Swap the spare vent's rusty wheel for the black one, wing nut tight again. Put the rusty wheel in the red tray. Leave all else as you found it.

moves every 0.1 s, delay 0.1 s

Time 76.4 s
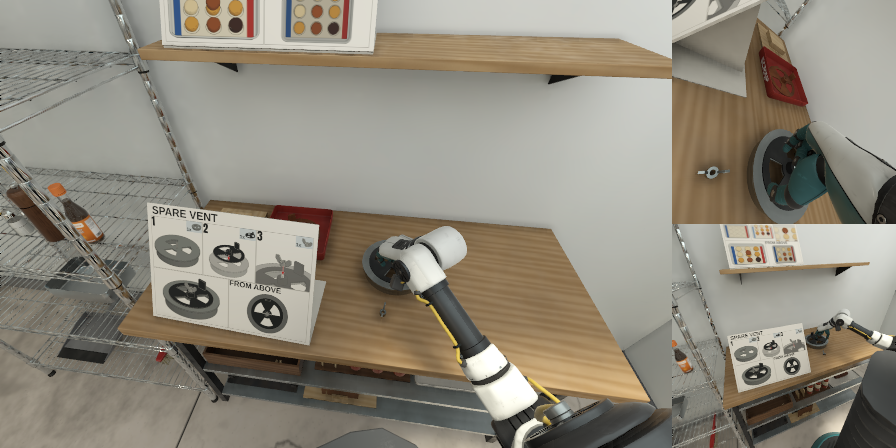C543 R532653363513598514431498572027t515519625i515578625m506544575r490541566l478539560e570628267

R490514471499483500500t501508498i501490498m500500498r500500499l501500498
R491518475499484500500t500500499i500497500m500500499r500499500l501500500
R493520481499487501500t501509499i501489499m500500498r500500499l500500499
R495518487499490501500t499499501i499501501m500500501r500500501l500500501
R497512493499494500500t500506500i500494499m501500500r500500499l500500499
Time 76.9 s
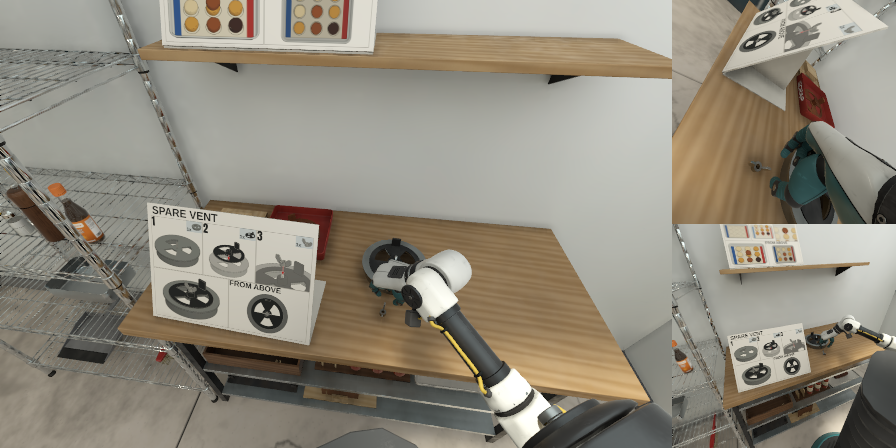C543 R528662350509598516414499551015t516526623i516567625m506543573r490540565l479539559e574627260

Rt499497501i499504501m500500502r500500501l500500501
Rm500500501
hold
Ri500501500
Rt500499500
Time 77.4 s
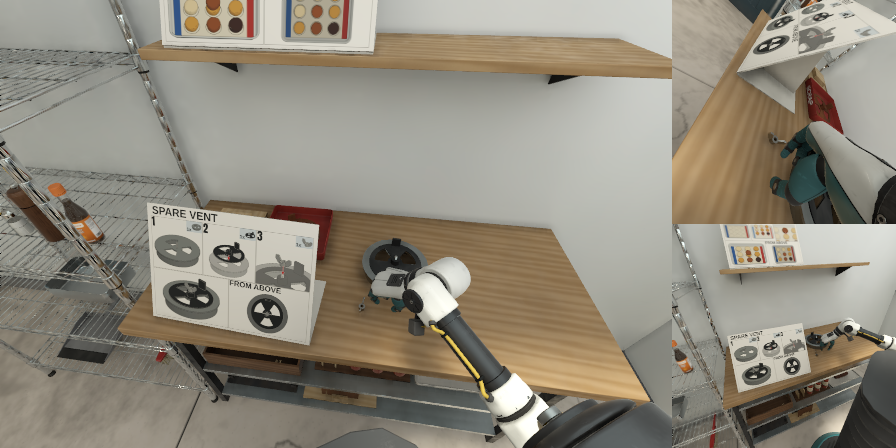C543 R527664349508598515412500548018t515524624i515571626m506543574r490540566l478539560e574628259

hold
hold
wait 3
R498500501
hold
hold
